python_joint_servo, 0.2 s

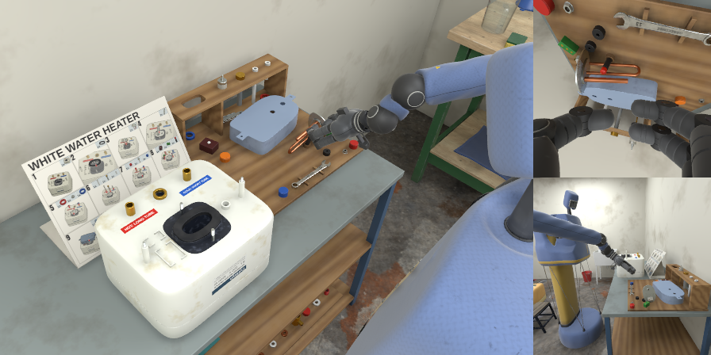R joints 112 77 -130 133 -37 -48 26, 710 -431 175, 76 -7 -64, -7 98 -19, 18, tips 0 -21 159, 15 20 160, -15 19 160. Torso joints 705. Base. Camera -12 527 1113, 50 -52 -70, -67 -74 7
arm.servo_j([1.963, 1.338, -2.265, 2.327, -0.646, -0.845, 0.451])
arm.gripper.move(0.018)
arm.move_thumb(0.000, -0.021, 0.159)
arm.move_index(0.015, 0.020, 0.160)
arm.move_middle(-0.015, 0.019, 0.160)
torso.move(0.705)
base.move(0.000, 0.000, 0.000)

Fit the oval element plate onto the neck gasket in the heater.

arm.servo_j([1.855, 1.444, -2.280, 2.258, -0.273, -0.818, 0.067])
